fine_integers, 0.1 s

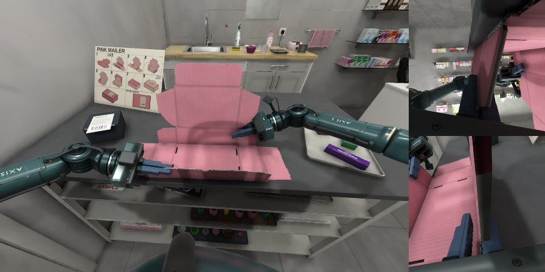R 521 -170 64, 14 92 -37, 99 -16 -1, 13. L 388 62 61, -8 -96 -28, 95 -15 27, 3. Camera 114 -11 393, 77 -10 -63, -12 -99 0
52110,-16960,6371,-16219,-13749,-10933,1332,38771,6192,6135,16160,11178,-9333,279

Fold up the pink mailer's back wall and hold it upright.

52121,-16792,6426,-16216,-13689,-10860,1269,38857,6139,6129,16145,11204,-9244,13
